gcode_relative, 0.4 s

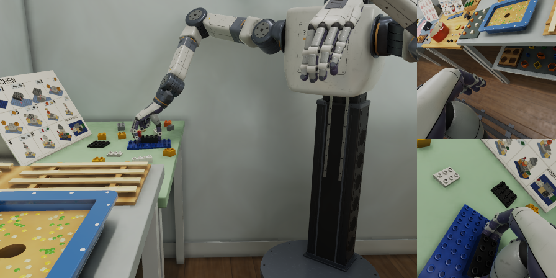R 362 -558 783, 2 4 -100, 72 -69 -1, 58, tips 14 2 124, 23 75 123, 5 75 123, -10 43 56, -22 42 51. L 589 204 1086, 0 -1 -100, -100 0 0, 96, tips 15 12 123, 21 -106 124, 4 -106 125, -13 -107 122, -28 -104 102. Base. Camera 1261 486 1150, -74 -61 -26, -63 77 -1

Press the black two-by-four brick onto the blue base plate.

T1 G91 G1 X-1.4 Y-0.6 Z0.5 A1.9 B-3.7 C0.0 S43.0
T2 G91 G1 X0.7 Y0.0 Z-0.6
